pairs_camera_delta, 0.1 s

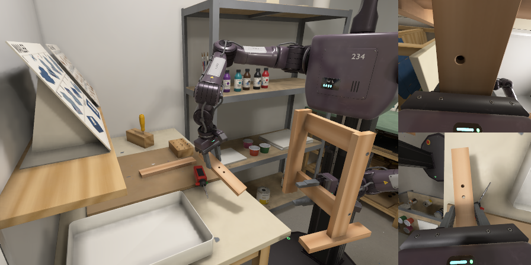R 56 114 881, 19 85 48, -75 44 -49, 43. L 328 203 745, -98 7 -21, 1 -94 -35, 59. Base. Camera 574, -1 -93 -36

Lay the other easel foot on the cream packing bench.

R: position x=+17 y=+23 z=-13 rotation rx=-3.7 ry=-10.6 rz=-9.1 grip=-10 | L: position x=+0 y=-1 z=-1 rotation rx=-0.3 ry=+0.2 rz=-0.5 grip=-10 | base forward=+0 left=+0 turn_left=+0.0
